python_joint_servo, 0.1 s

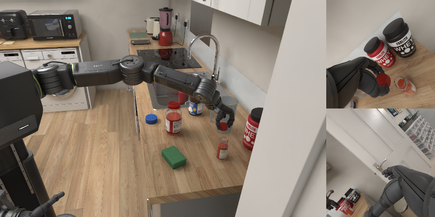R joints 31 50 -72 128 132 38 2, 444 -17 141, 31 95 0, 95 -31 0, 81, tips 13 -15 101, 17 94 101, 4 95 102, -11 95 99, -24 93 82. L joints 97 51 -111 45 70 -61 64, 633 578 147, 1 2 -100, -50 -87 -2, 32, tips 13 -17 104, 20 -61 105, 5 -63 105, -9 -36 47, -18 -35 43. Torso joints 791. Camera 875 -180 680, -50 70 -51, 81 58 0
right.servo_j([0.545, 0.872, -1.264, 2.240, 2.299, 0.665, 0.042])
right.gripper.move(0.081)
right.move_thumb(0.013, -0.015, 0.101)
right.move_index(0.017, 0.094, 0.101)
right.move_middle(0.004, 0.095, 0.102)
right.move_ring(-0.011, 0.095, 0.099)
right.move_little(-0.024, 0.093, 0.082)
left.servo_j([1.694, 0.885, -1.944, 0.789, 1.226, -1.064, 1.118])
left.gripper.move(0.032)
left.move_thumb(0.013, -0.017, 0.104)
left.move_index(0.020, -0.061, 0.105)
left.move_middle(0.005, -0.063, 0.105)
left.move_ring(-0.009, -0.036, 0.047)
left.move_little(-0.018, -0.035, 0.043)
torso.move(0.791)

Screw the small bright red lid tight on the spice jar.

right.move_thumb(0.013, -0.016, 0.101)
right.move_ring(-0.011, 0.096, 0.099)
right.move_little(-0.024, 0.093, 0.083)
left.servo_j([1.695, 0.886, -1.996, 0.920, 1.067, -1.049, 1.328])
left.gripper.move(0.017)
left.move_thumb(0.013, -0.033, 0.101)
left.move_index(0.019, -0.054, 0.104)
left.move_middle(0.005, -0.054, 0.103)
left.move_little(-0.018, -0.034, 0.043)
